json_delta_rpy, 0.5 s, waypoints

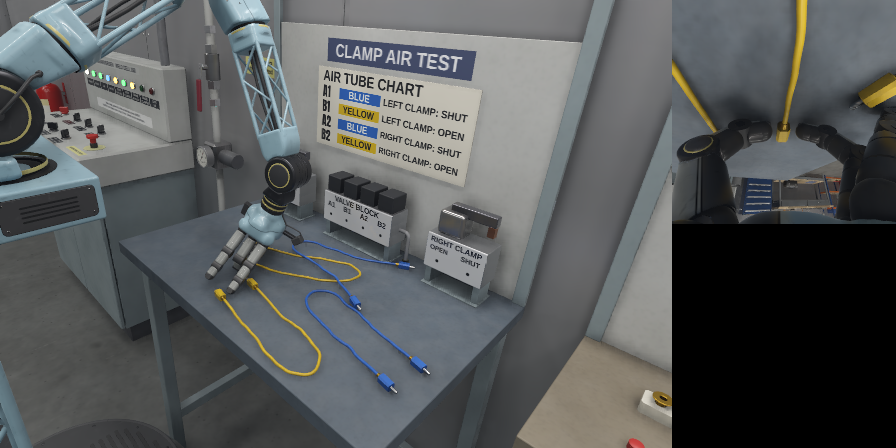R 486 -80 6, -22 34 -92, -90 -43 5, 28, tips 0 -27 157, 30 124 157, 0 25 160, -30 123 159. Camera -48 -886 577, 66 62 -43, 70 -71 5

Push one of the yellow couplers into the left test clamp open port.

{"arm": {"position": {"x": -0.7, "y": 0.2, "z": -2.8}, "rotation": {"roll": 0.3, "pitch": 0.0, "yaw": -0.1}, "grip": 0.10, "thumb": {"thumb_x": 0.0, "thumb_y": 4.3, "thumb_z": 1.2}, "index": {"index_x": 0.0, "index_y": 0.0, "index_z": -1.0}, "middle": {"middle_x": 0.0, "middle_y": -9.4, "middle_z": 0.0}, "ring": {"ring_x": 0.0, "ring_y": 2.6, "ring_z": -2.6}}}
